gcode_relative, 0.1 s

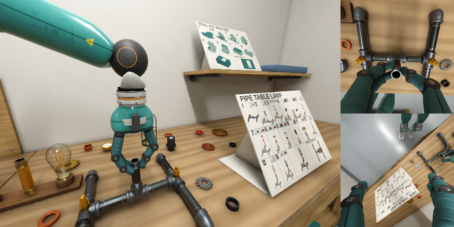R 461 -212 479, 0 0 -100, 0 100 0, 126, tips 0 -75 146, 12 74 147, -12 74 147. L 439 170 114, -1 1 -100, 62 -78 -1, 11, tips 0 15 145, 12 -13 146, -12 -13 146. Base. Head 14 15. Camera 199 23 310, 94 24 -25, 25 -97 0

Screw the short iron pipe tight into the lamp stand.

T2 G91 G1 X-0.3 Y-0.2 Z-0.8 A0.0 B-0.2 C-10.4 S0.0
